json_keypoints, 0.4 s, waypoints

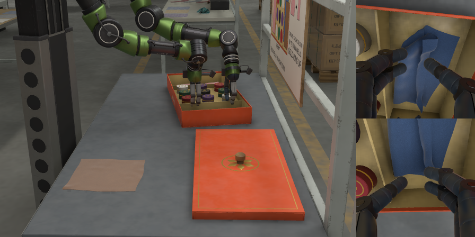R 466 132 879, -3 5 -100, 43 -90 -6, 22, tips 0 -20 145, 12 20 146, -12 19 147. L 605 196 879, -2 6 -100, 42 -90 -6, 23, tips 0 20 145, 12 -20 146, -12 -20 146. Base. Camera 1005 -1657 1480, -30 89 -34, 95 32 -2
{"right": {"points": [469.5, 125.6, 998.8, 457.2, 151.2, 880.3, 475.2, 112.9, 877.8], "thumb": [0.0, -20.0, 145.2], "index": [11.5, 19.7, 146.3], "middle": [-11.5, 19.3, 146.6]}, "left": {"points": [607.7, 189.3, 999.0, 614.2, 176.8, 878.0, 596.1, 215.3, 880.5], "thumb": [0.0, 20.2, 145.3], "index": [11.5, -19.5, 146.4], "middle": [-11.5, -19.6, 146.5]}, "base": [0.0, 0.0, 0.000]}

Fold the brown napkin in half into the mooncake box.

{"right": {"points": [472.1, 118.1, 983.6, 455.1, 153.6, 869.2, 467.9, 126.4, 862.9], "thumb": [0.0, -14.7, 144.3], "index": [11.5, 14.4, 144.9], "middle": [-11.5, 13.9, 145.8]}, "left": {"points": [607.0, 180.3, 983.5, 603.1, 189.2, 863.0, 590.5, 216.1, 869.2], "thumb": [0.0, 15.0, 144.1], "index": [11.5, -15.2, 145.5], "middle": [-11.5, -15.2, 145.6]}, "base": [0.0, -0.1, 0.000]}
